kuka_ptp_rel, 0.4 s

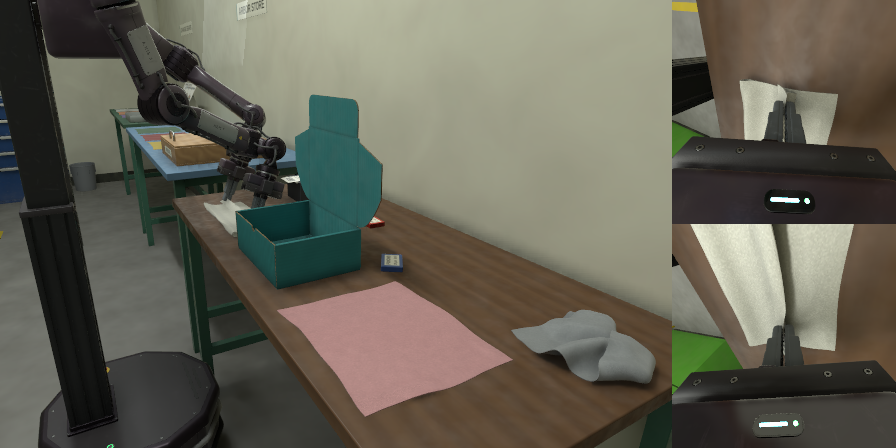R joints 15 -5 -27 52 40 -95 79, 390 -135 29, -40 -18 -90, 92 -8 -39, 2. L joints 50 10 -90 40 -75 -8 30, 384 120 29, -40 0 -92, 92 1 -40, 2. Torso joints 944. Base. Camera -10 -1341 446, 46 83 -33, 87 -49 0

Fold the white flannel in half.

R: PTP_REL {A1 1.45, A2 -0.98, A3 1.13, A4 -3.11, A5 -1.12, A6 1.28, A7 0.39}
R: GRIP(0.0)
L: PTP_REL {A1 0.16, A2 -2.55, A3 -0.77, A4 -5.21, A5 0.23, A6 1.55, A7 -2.35}
L: GRIP(0.1)
